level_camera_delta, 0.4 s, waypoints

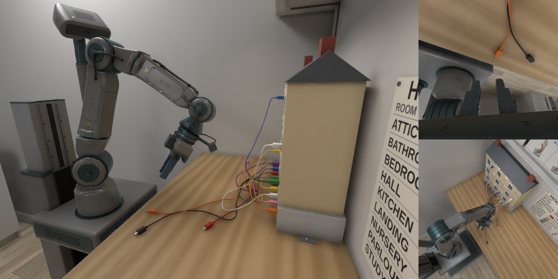R -143 263 589, -55 83 -7, 22 6 -97, 23. Base. Camera 1268, 0 26 96, 100 2 0

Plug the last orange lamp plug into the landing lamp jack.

R496564462501537508500 B500500500
